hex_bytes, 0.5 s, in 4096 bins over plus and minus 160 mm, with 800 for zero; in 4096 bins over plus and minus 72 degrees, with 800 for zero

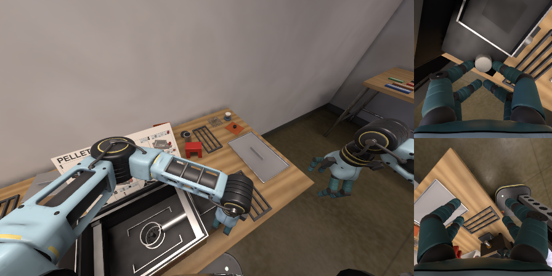R 387 451 220, 0 100 0, -12 0 -99, 74, tips 19 -45 131, 19 45 131, -19 45 131, -19 -45 131. L 62 544 131, -3 100 1, 50 0 87, 29, tips 18 22 130, 19 -23 131, -19 -9 126, -19 8 126. Base. Head 0 47. Camera 670, 0 73 68, 100 0 0

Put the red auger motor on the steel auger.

80080080080080080055D800800800800800800800800800800800800800800800800800800A1F80083D8138007D980980072683B8008DF839800800800800800
